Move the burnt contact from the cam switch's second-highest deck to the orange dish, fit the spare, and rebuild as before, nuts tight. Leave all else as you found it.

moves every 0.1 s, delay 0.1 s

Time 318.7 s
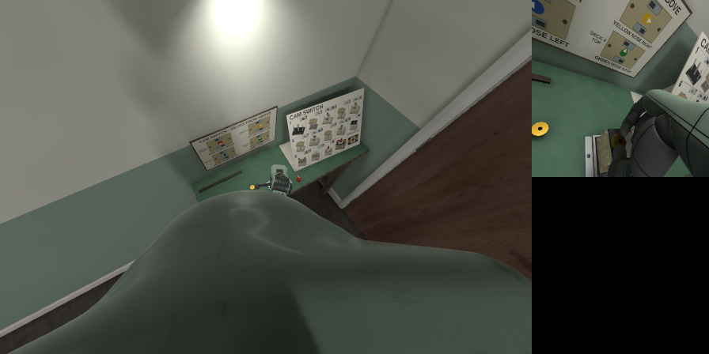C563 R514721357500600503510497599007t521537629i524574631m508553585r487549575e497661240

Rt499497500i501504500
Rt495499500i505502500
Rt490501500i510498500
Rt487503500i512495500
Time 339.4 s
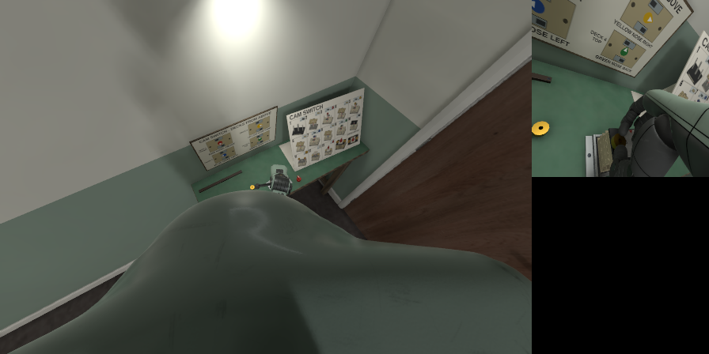C563 R514721356500600502510498600007t520538629i525574631m508554584r487550574e497661241

Rt502498499i499503499
Rt501497500i500505500
Rt498498500i503504500
Rt492500500i507501500
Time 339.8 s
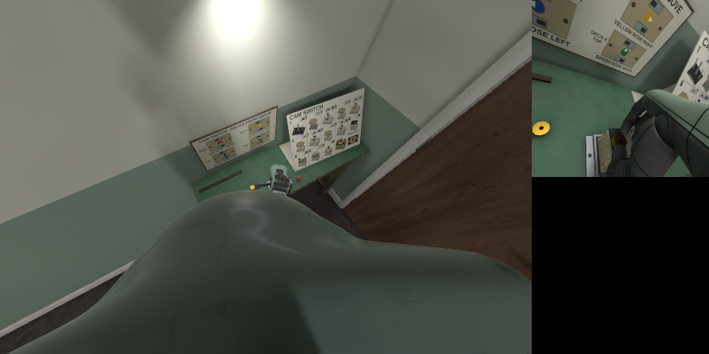C563 R514721356500600502510498600011t522535628i524578631m508554584r487550574e497661241

Rt488502500i511497500
Rt488504500i511494500
Rt493505500i506494499
Rt500507499i500493498
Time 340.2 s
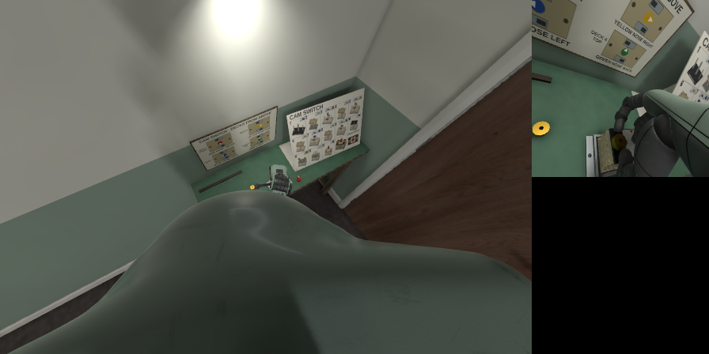C563 R514721356500600502509498600007t509538628i537574631m508554584r487550574e497661241

Rt505509498i495491497
Rt507509498i495491497
Rt507505499i496494498
Ri495494497
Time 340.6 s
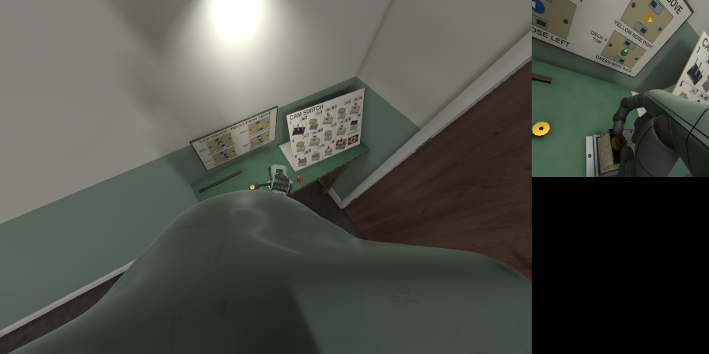C563 R514721357500600503510497600000t509543628i536570631m508554584r487550574e497661241

Rt508505497
Rt508505497i494495496
Rt509505496i494495496
Rt509506496i494495496
